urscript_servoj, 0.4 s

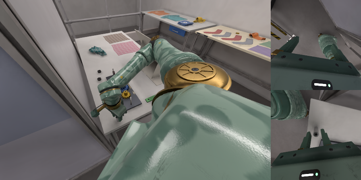R joints 81 64 -104 138 -142 92 150, 299 -242 896, 0 0 -100, 99 -17 0, 34. L joints -12 133 6 111 146 -74 43, 410 389 1099, 0 -1 -100, 0 -100 1, 110. Torso joints 349. Base. Head -62 48. Camera 99 -69 1383, 31 -59 -74, -88 -47 0
servoj([1.4215, 1.1145, -1.8134, 2.4110, -2.4861, 1.6075, 2.6216]) # right
rq_move(177) # right
servoj([-0.2091, 2.3194, 0.1108, 1.9441, 2.5515, -1.2875, 0.7467]) # left
rq_move(0) # left
set_torso([0.349])
set_base([0.000, 0.000, 0.0000])
set_head([-1.0827, 0.8385])

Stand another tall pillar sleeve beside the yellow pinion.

servoj([1.4024, 1.1120, -1.8189, 2.3998, -2.5019, 1.5913, 2.6273]) # right
set_base([0.000, 0.000, -0.0001])
